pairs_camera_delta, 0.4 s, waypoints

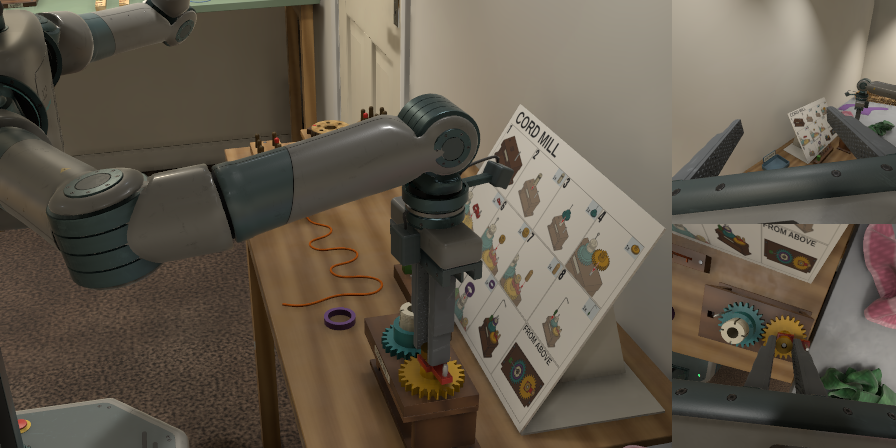R 110 139 1018, 3 89 46, 37 42 -83, 25. L -137 -498 1534, 81 31 -49, -57 28 -77, 128. Base. Camera 727, -2 -89 -46

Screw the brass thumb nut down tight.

R: position x=+0 y=+0 z=+1 rotation rx=+1.5 ry=+54.2 rz=+28.1 grip=-8 | L: position x=+0 y=+0 z=+0 | base forward=+0 left=+0 turn_left=+0.0
